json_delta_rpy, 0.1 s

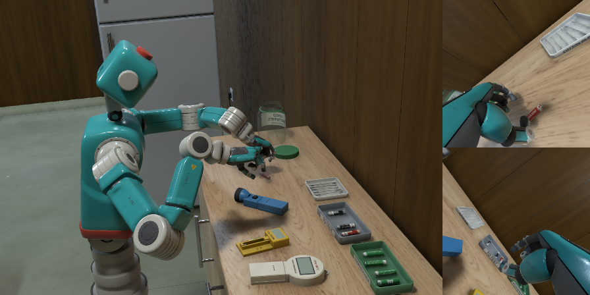R 379 -220 148, 47 4 -88, 88 8 47, 10, tips 10 17 82, 10 45 82, 4 29 49, -6 26 43, -14 25 39. L 452 39 45, 7 -14 -99, -92 -40 0, 16, tips 10 -13 72, 11 -49 72, 4 -29 49, -6 -26 44, -14 -26 39. Camera 175 -1256 660, 11 91 -39, 99 -15 -7

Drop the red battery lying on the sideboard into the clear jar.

{"left": {"position": {"x": -0.1, "y": 1.3, "z": -9.6}}}
